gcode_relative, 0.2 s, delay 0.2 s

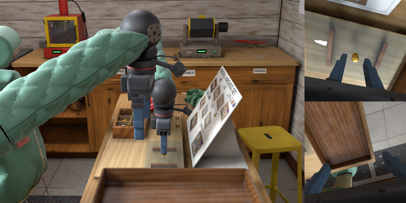R 632 -378 315, 0 0 -100, 0 -100 0, 110. L 654 3 58, 0 0 -100, 4 -100 0, 36. Camera 730 -1106 628, -10 94 -34, 100 10 -1

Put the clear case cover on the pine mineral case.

T1 G91 G1 X-0.1 Y-0.2 Z0.0
T2 G91 G1 X0.6 Y-0.7 Z-1.8
